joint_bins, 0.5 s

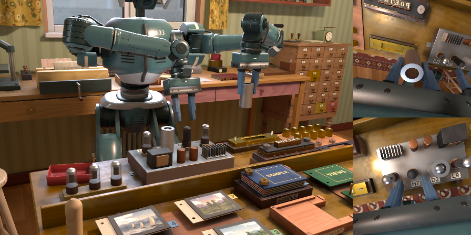R joints 100 5 -99 95 -100 78 -99, 457 69 840, 34 5 -94, 18 -98 1, 39. L joints 100 56 -85 101 98 -101 57, 454 273 920, 0 -1 -100, 17 -99 1, 39. Torso joints 253. Camera 1402 -241 1142, -92 27 -29, 27 96 4

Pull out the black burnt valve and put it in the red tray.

120 126 122 124 120 121 128 91 128 128 128 128 128 128 128 71 128
